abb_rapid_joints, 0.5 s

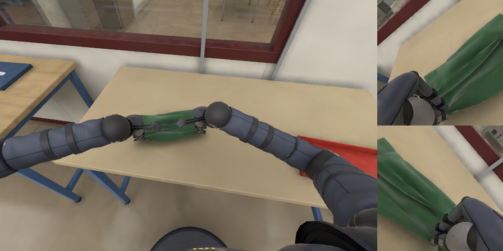R joints 38 34 -54 114 21 -84 53, 520 -117 49, 2 -1 -100, 100 10 2, 0, tips 14 39 126, 19 50 126, 4 48 126, -13 47 121, -27 49 109. L joints 67 41 -89 114 31 -73 77, 519 109 49, 2 0 -100, -100 9 -2, 0, tips 13 -39 125, 19 -51 126, 4 -50 126, -13 -47 122, -28 -49 110. Torso joints 683. Base. Camera 123 -12 587, 61 -10 -79, -16 -99 0
T_ROB_R: MoveAbsJ [38.3,34.0,-53.9,114.2,21.4,-83.5,52.5], vmax, fine, tool0;
T_ROB_R: g_MoveTo 0.0;
T_ROB_R: Set_thumb [13.9,38.9,126.1];
T_ROB_R: Set_index [19.4,50.5,125.6];
T_ROB_R: Set_middle [4.0,47.7,126.0];
T_ROB_R: Set_ring [-12.7,46.9,121.5];
T_ROB_R: Set_little [-27.4,48.8,109.4];
T_ROB_L: MoveAbsJ [67.1,40.5,-89.4,114.2,30.7,-73.1,77.2], vmax, fine, tool0;
T_ROB_L: g_MoveTo 0.0;
T_ROB_L: Set_thumb [13.3,-39.4,125.2];
T_ROB_L: Set_index [19.2,-50.7,125.6];
T_ROB_L: Set_middle [4.3,-50.3,125.7];
T_ROB_L: Set_ring [-12.5,-46.5,121.8];
T_ROB_L: Set_little [-28.0,-49.2,109.5];
Set_torso [682.5];
Set_base [0.0,0.0,0.0];

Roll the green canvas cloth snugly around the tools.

T_ROB_R: MoveAbsJ [38.6,33.9,-53.5,114.4,21.0,-83.6,52.7], vmax, fine, tool0;
T_ROB_R: Set_thumb [16.4,63.7,117.6];
T_ROB_R: Set_index [19.4,37.3,120.7];
T_ROB_R: Set_middle [4.7,42.2,123.1];
T_ROB_R: Set_ring [-12.7,47.6,121.4];
T_ROB_R: Set_little [-27.5,49.5,109.3];
T_ROB_L: MoveAbsJ [67.5,40.4,-89.0,113.9,31.0,-73.3,77.1], vmax, fine, tool0;
T_ROB_L: g_MoveTo 0.3;
T_ROB_L: Set_thumb [16.5,-60.3,117.5];
T_ROB_L: Set_index [19.3,-37.9,120.8];
T_ROB_L: Set_middle [4.7,-44.9,123.0];
T_ROB_L: Set_ring [-12.5,-47.2,121.8];
T_ROB_L: Set_little [-27.9,-50.1,109.5];
Set_base [-0.1,0.0,0.0];
